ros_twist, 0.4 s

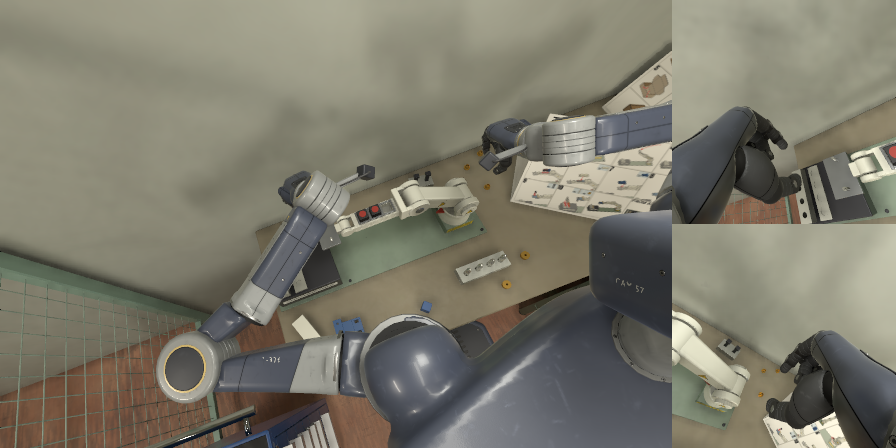R 404 -150 410, 0 -7 -100, 99 -10 0, 22, tips 15 21 124, 15 73 126, 6 43 74, -10 40 66, -21 39 59. L 459 264 411, -2 9 -100, -98 -18 0, 21, tips 15 -22 125, 15 -73 126, 6 -43 74, -10 -41 66, -22 -39 59. Base. Camera 98 245 1065, 41 -3 -91, -34 -93 -13

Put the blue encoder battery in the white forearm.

right_twist: {linear: {x: -0.068, y: 0.118, z: -0.185}, angular: {x: 0.11, y: -0.01, z: -0.32}}
right_gripper: {position: 0.023}
right_thumb: {thumb_x: 0.000, thumb_y: 0.000, thumb_z: 0.000}
right_index: {index_x: 0.000, index_y: 0.000, index_z: 0.000}
right_middle: {middle_x: 0.000, middle_y: 0.000, middle_z: 0.000}
right_ring: {ring_x: 0.000, ring_y: 0.000, ring_z: 0.000}
right_little: {little_x: 0.000, little_y: 0.000, little_z: 0.000}
left_twist: {linear: {x: 0.023, y: 0.225, z: -0.080}, angular: {x: -0.16, y: -0.01, z: 0.00}}
left_gripper: {position: 0.021}
left_thumb: {thumb_x: 0.000, thumb_y: 0.000, thumb_z: 0.000}
left_index: {index_x: 0.000, index_y: 0.000, index_z: 0.000}
left_middle: {middle_x: 0.000, middle_y: 0.000, middle_z: 0.000}
left_ring: {ring_x: 0.000, ring_y: 0.000, ring_z: 0.000}
left_little: {little_x: 0.000, little_y: 0.000, little_z: 0.000}
cmd_vel: {linear: {x: 0.000, y: 0.000}, angular: {z: 0.000}}
